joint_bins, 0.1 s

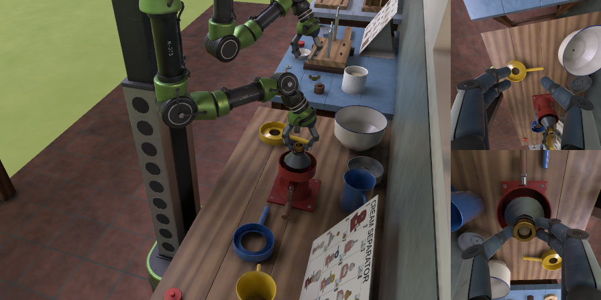R joints -42 -8 102 -26 -64 -137, 390 4 221, -2 -1 -100, -100 -7 2, 35, tips 0 -28 145, 12 24 146, -12 24 147. L joints 53 -12 127 36 -96 123, 322 430 351, -1 0 -100, 97 -26 -1, 48, tips 0 33 145, 12 -32 147, -12 -32 147. Torso joints 816. Base. Camera 540 -1064 1041, -29 73 -62, 94 34 -3

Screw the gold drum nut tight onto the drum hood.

131 128 128 137 130 115 62 128 128 128 128 128 128 128 128 128 128 128 128 128 128 128 97 128 128 128 128 128 128 128 128 128 128 128 128 128
